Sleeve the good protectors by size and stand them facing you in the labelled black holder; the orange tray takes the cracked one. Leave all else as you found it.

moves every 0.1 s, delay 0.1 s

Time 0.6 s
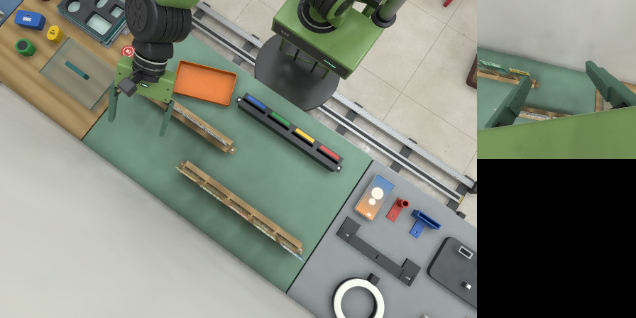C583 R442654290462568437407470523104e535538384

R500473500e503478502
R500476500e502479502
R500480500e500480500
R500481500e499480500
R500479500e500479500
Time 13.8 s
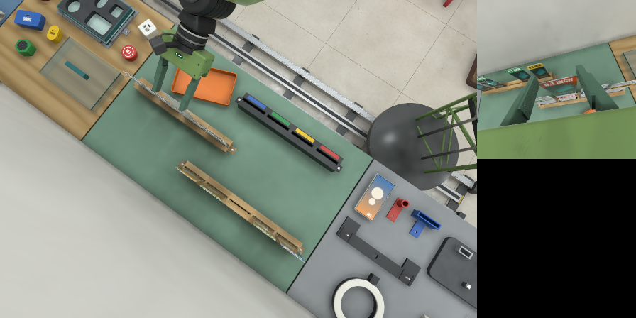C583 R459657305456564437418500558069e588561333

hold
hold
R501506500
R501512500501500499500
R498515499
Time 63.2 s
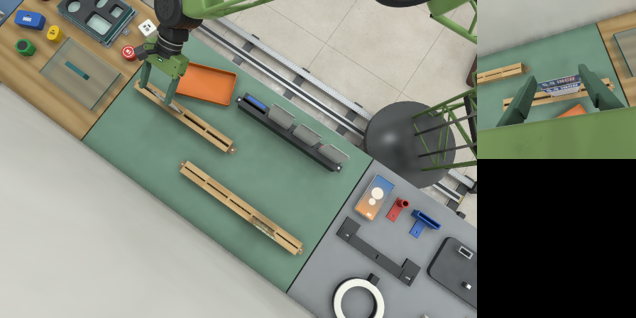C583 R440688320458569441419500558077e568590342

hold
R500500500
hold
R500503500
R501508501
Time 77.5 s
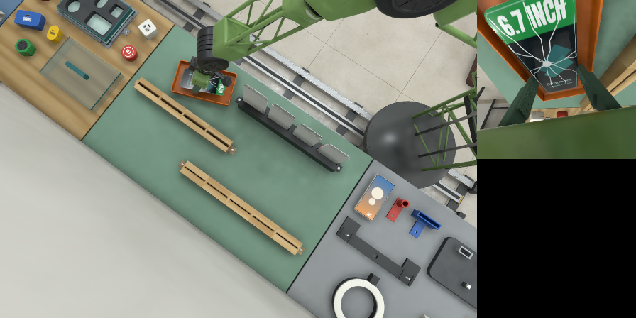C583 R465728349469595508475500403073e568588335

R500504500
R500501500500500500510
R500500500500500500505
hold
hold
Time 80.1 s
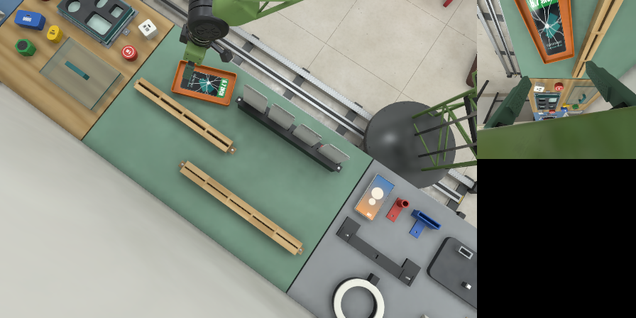C583 R467688349469595508475500403104e582564334

hold
hold
hold
hold
hold
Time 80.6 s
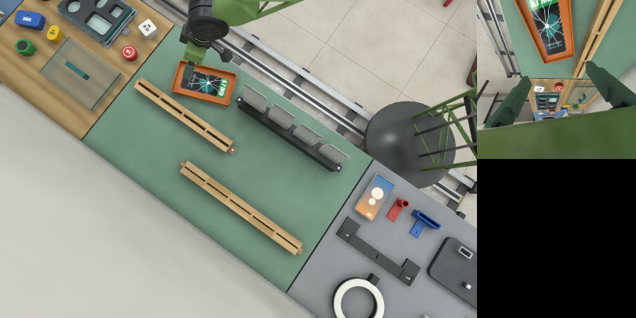C583 R467688349469595508475500403104e582564334

done
